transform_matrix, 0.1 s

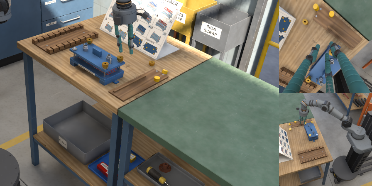R 577 -452 994, 11 -10 -99, -18 -98 8, 43. Base. Camera -559 -1476 1812, 64 52 -57, 68 -73 10
matrix: 0.977 -0.184 0.108 0.577 -0.174 -0.980 -0.099 -0.452 0.124 0.078 -0.989 0.994; gripper: 0.043
base: 0.000 0.000 0.000

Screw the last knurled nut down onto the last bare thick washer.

matrix: 0.971 0.117 0.209 0.621 0.154 -0.973 -0.172 -0.457 0.183 0.200 -0.963 0.973; gripper: 0.044
